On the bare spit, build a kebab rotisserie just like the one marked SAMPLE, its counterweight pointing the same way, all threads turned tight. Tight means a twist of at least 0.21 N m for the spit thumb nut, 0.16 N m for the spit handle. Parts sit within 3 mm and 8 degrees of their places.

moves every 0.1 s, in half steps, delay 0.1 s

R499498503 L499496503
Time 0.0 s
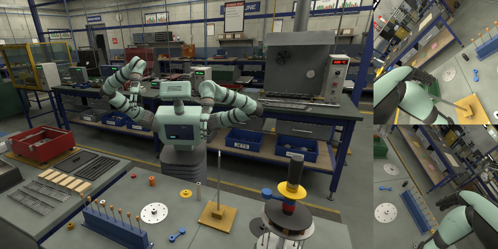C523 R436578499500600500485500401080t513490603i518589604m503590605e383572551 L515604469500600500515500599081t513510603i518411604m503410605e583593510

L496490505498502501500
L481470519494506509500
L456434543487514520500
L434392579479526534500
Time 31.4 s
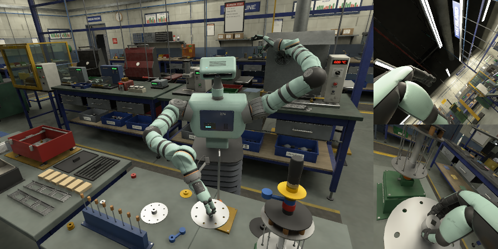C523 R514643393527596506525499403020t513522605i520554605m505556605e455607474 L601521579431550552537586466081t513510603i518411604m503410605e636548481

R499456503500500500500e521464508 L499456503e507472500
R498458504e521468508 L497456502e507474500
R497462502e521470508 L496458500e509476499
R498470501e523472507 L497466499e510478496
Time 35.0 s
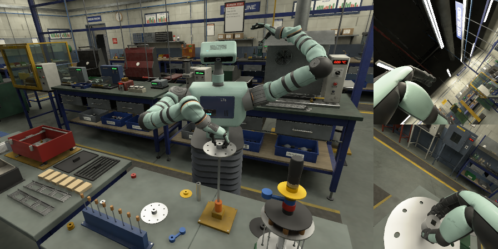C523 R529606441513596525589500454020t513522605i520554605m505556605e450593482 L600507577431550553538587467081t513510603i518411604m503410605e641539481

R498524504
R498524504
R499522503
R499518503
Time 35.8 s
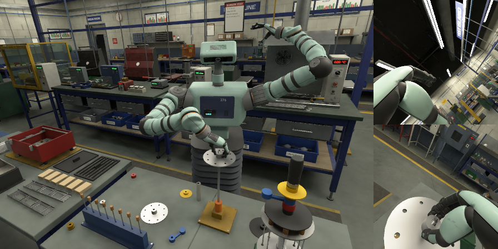C523 R529616441513596525589500454020t513522604i520553605m505556605e449600483 L600507577431550553538587467081t513510603i518411604m503410605e641539481

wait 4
R498498501
hold
hold
hold
R499520503
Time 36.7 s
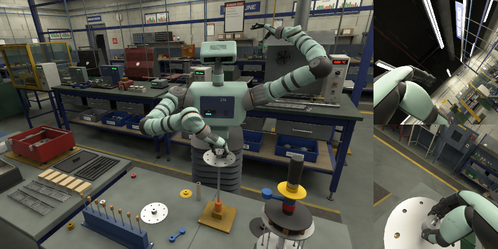C523 R529617441513596525589500454020t513522604i520553605m505556605e449600483 L600507578431550553538587467081t513510603i518411604m503410605e641539481

R499546503
R498570501
R498588501
R499594503
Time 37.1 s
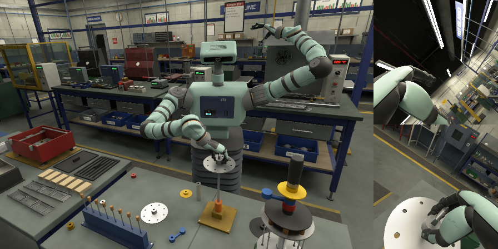C523 R529627441513596525589500454020t513522604i520553605m505556605e450606485 L600507577431550553538587467081t513510603i518411604m503410605e641539481

R499596503e515564524
R498596501e519564526
R499596503
R499596503
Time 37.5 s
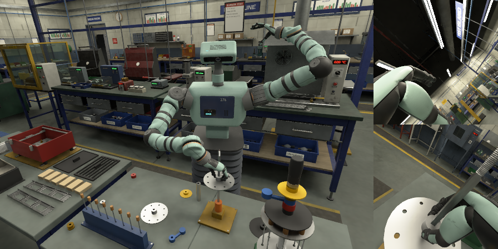C523 R529649441513596525589500454020t513522604i520553605m505555605e452620491 L600507577431550553538587467081t513510603i518411604m503410605e641539481

R499594503
R499582503
R499566503
R499542503
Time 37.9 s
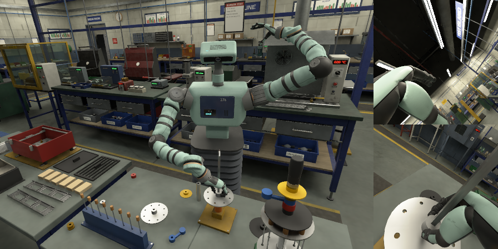C523 R529670441513596525589500454020t513522604i520553605m505555605e456630496 L600507577431550553538587467081t513510603i518411604m503410605e641539481

R499520503
hold
R498498501
hold
